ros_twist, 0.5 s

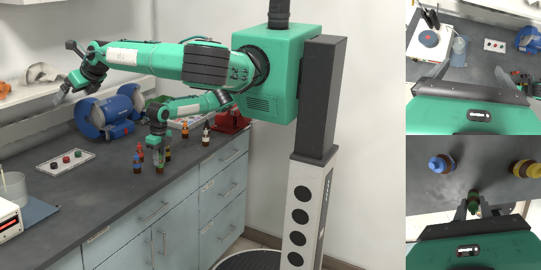R 443 184 58, 0 1 -100, 0 -100 -1, 30. L 473 556 427, 71 -1 -71, -1 -100 1, 110. Base. Camera -518 1399 832, 49 -78 -39, -85 -53 1

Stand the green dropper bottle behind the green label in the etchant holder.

right_twist: {linear: {x: 0.003, y: -0.006, z: 0.170}, angular: {x: 0.00, y: 0.00, z: 0.00}}
right_gripper: {position: 0.020}
left_twist: {linear: {x: 0.000, y: 0.000, z: 0.000}, angular: {x: 0.00, y: 0.00, z: 0.00}}
left_gripper: {position: 0.110}
cmd_vel: {linear: {x: 0.000, y: 0.000}, angular: {z: 0.000}}
